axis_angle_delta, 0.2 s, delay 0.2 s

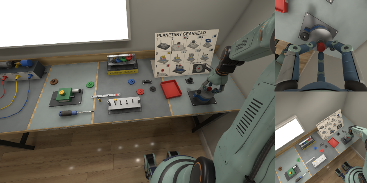R 390 -262 117, 2 -14 -99, -2 -99 14, 33, tips 0 -24 147, 21 12 147, -21 12 147. Base. Head -6 58. Camera 42 203 700, 53 -5 -85, -10 -99 0

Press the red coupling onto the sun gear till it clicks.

position: -0.1 -0.1 1.5; rotation: 1.00 0.09 -0.01 7.5; gripper: 3.3; thumb: 0.0 0.1 -0.1; index: 0.0 0.0 0.0; middle: -0.1 0.0 0.0
